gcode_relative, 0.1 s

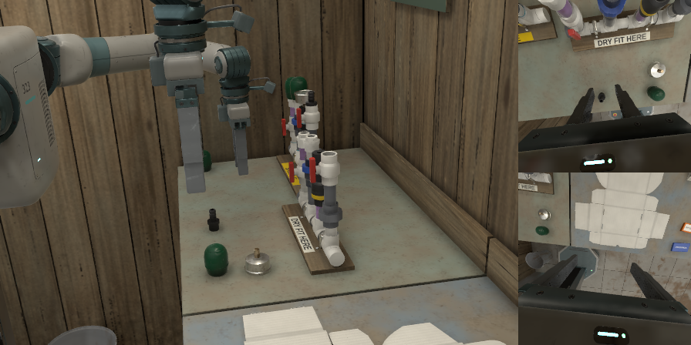R 418 -314 397, 0 0 -100, 0 -100 0, 128. L 516 266 178, 1 0 -100, 4 -100 0, 50. Base. Camera 440 -1114 682, 8 93 -36, 99 -11 -6

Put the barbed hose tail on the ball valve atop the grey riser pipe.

T2 G91 G1 X-17.5 Y4.7 Z-17.7
